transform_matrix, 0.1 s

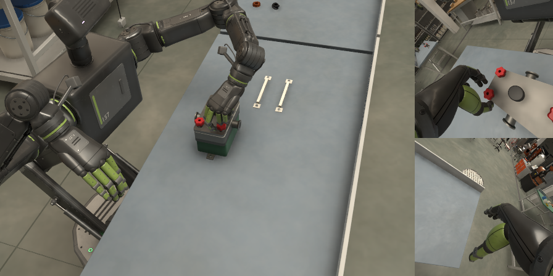R 379 -356 355, 0 0 -100, 100 0 0, 96, tips 15 -12 123, 21 106 124, 4 106 125, -13 107 122, -28 104 102. L 423 94 150, -1 1 -100, 39 92 1, 44, tips 15 -17 124, 24 -76 126, 6 -77 125, -10 -40 66, -21 -39 60. Base. Camera 915 -759 1092, -38 59 -72, 88 48 -7
right matrix: 0.000 1.000 -0.002 0.379 1.000 0.000 0.001 -0.356 0.001 -0.002 -1.000 0.355; gripper: 0.096; thumb: 0.015 -0.012 0.123; index: 0.021 0.106 0.124; middle: 0.004 0.106 0.125; ring: -0.013 0.107 0.122; little: -0.028 0.104 0.102
left matrix: -0.919 0.394 -0.008 0.423 0.394 0.919 0.011 0.094 0.012 0.008 -1.000 0.150; gripper: 0.044; thumb: 0.015 -0.017 0.124; index: 0.024 -0.076 0.126; middle: 0.006 -0.077 0.125; ring: -0.010 -0.040 0.066; little: -0.021 -0.039 0.060
base: 0.000 0.000 0.000

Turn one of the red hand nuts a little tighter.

right matrix: 0.000 1.000 -0.002 0.379 1.000 0.000 0.000 -0.356 0.000 -0.002 -1.000 0.355
left matrix: -0.924 0.383 -0.006 0.423 0.383 0.924 0.011 0.094 0.010 0.008 -1.000 0.139; index: 0.024 -0.077 0.125; middle: 0.007 -0.077 0.125
